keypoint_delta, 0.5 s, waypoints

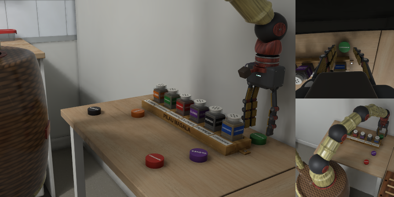R 330 360 875, 1 100 0, 51 0 -86, 62. Base. Camera 416, 0 31 95, 100 -1 0

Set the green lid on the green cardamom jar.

R501521502500499501499500500 B500500500
